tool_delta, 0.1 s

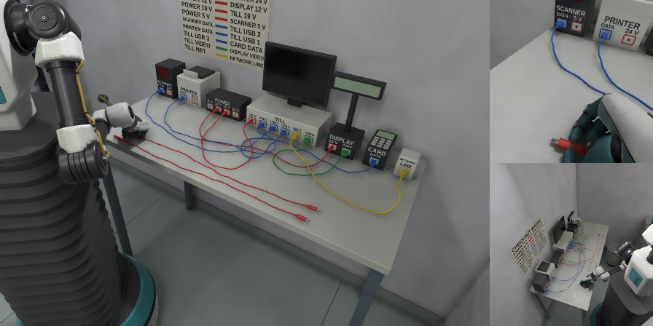R -425 699 1127, -40 88 24, 52 0 86, 1, tips 18 35 106, 19 56 107, 7 45 63, -10 42 56, -22 41 51. Base. Camera 695, 2 59 81, 100 -3 0

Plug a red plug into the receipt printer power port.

R502500496500500500499t501510495i502490494m500500500r500500500l500500500 B500500500
